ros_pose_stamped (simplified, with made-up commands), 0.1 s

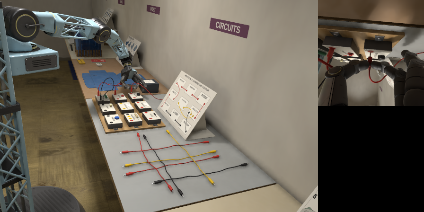R 810 58 80, -39 -67 -63, 88 -47 -4, 3, tips 0 -17 160, 30 93 177, 0 10 162, -30 92 177. Base. Camera -431 -1201 712, 72 58 -39, 65 -75 8
pose: {position: {x: 0.8104, y: 0.0582, z: 0.0800}, orientation: {x: 0.769, y: 0.471, z: -0.381, w: 0.205}}
gripper: {position: 0.0031}
thumb: {thumb_x: 0.0000, thumb_y: -0.0169, thumb_z: 0.1599}
index: {index_x: 0.0303, index_y: 0.0925, index_z: 0.1771}
middle: {middle_x: 0.0000, middle_y: 0.0095, middle_z: 0.1620}
ring: {ring_x: -0.0303, ring_y: 0.0925, ring_z: 0.1773}
base: {forward: 0.0000, left: 0.0000, turn_left: 0.000}

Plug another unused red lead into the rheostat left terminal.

pose: {position: {x: 0.8106, y: 0.0584, z: 0.0763}, orientation: {x: 0.769, y: 0.471, z: -0.381, w: 0.206}}
gripper: {position: 0.0000}
thumb: {thumb_x: 0.0000, thumb_y: -0.0060, thumb_z: 0.1536}
index: {index_x: 0.0303, index_y: 0.0933, index_z: 0.1769}
middle: {middle_x: 0.0000, middle_y: -0.0056, middle_z: 0.1528}
ring: {ring_x: -0.0303, ring_y: 0.0930, ring_z: 0.1767}
